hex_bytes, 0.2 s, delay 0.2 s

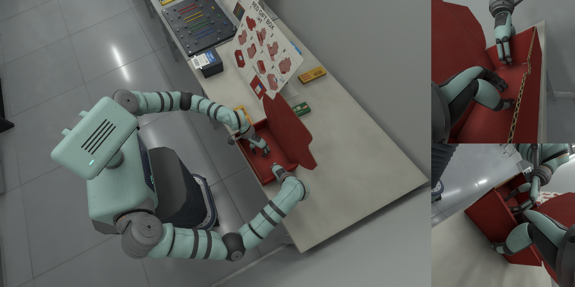R 159 986 259, 18 98 10, -44 -1 90, 30, tips 13 20 104, 17 64 105, 3 63 105. L 85 992 360, 4 96 -27, -93 14 35, 25, tips 13 -21 104, 18 -59 105, 4 -59 105. Base. Camera 1859, -10 92 39, 99 11 0

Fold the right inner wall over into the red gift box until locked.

7FF802803800800800E348028297F88007F47FF7FF7F17FA8077ED7C88008008008928008117FD800800800800800800800800800
